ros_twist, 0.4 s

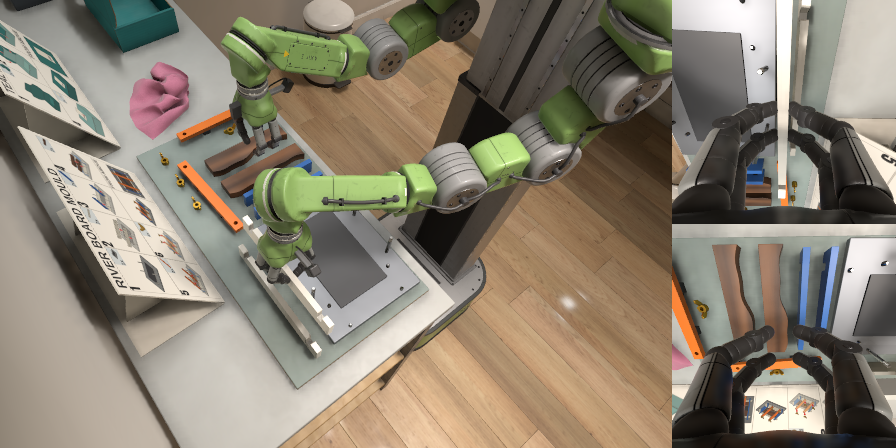R 450 -258 981, 0 0 -100, 0 100 0, 20, tips 18 -18 147, 18 18 146, -18 18 146, -18 -18 146. L 575 21 955, 1 0 -100, 100 -1 1, 5, tips 18 9 146, 18 -12 146, -18 -12 145, -18 10 145. Base. Camera 794 357 1789, -37 -37 -85, -78 62 7

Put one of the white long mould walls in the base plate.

right_twist: {linear: {x: -0.001, y: 0.000, z: 0.000}, angular: {x: 0.00, y: 0.00, z: 0.00}}
right_gripper: {position: 0.020}
right_thumb: {thumb_x: 0.000, thumb_y: 0.000, thumb_z: 0.000}
right_index: {index_x: 0.000, index_y: 0.000, index_z: 0.000}
right_middle: {middle_x: 0.000, middle_y: 0.000, middle_z: 0.000}
right_ring: {ring_x: 0.000, ring_y: 0.000, ring_z: 0.000}
left_twist: {linear: {x: -0.130, y: -0.013, z: -0.092}, angular: {x: 0.01, y: 0.02, z: -0.02}}
left_gripper: {position: 0.000}
left_thumb: {thumb_x: 0.000, thumb_y: 0.000, thumb_z: 0.000}
left_index: {index_x: 0.000, index_y: 0.000, index_z: 0.000}
left_middle: {middle_x: 0.000, middle_y: 0.000, middle_z: 0.000}
left_ring: {ring_x: 0.000, ring_y: 0.000, ring_z: 0.000}
cmd_vel: {linear: {x: 0.000, y: 0.000}, angular: {z: 0.000}}
